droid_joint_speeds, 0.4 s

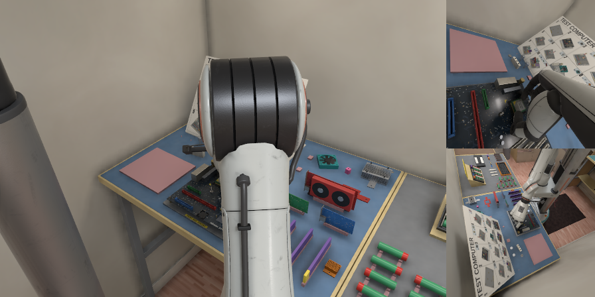R joints -54 20 109 1 16 -10, 409 530 26, 0 0 -100, 56 83 0, 19, tips 24 38 154, 24 96 156, 9 62 93, -14 60 82, -30 58 75. Torso joints 406. Base. Camera -50 -97 667, 49 67 -56, 79 -61 -4

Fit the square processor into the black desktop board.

[0.00, 0.00, 0.00, 0.04, 0.02, -0.07, 0.96, -0.001, -0.003, 0.002, -0.002, 0.002, 0.003, 0.000, 0.003, -0.003, 0.000, 0.000, 0.000, -0.001, 0.001, -0.003, 0.000, 0.000, 0.000, 0.000]
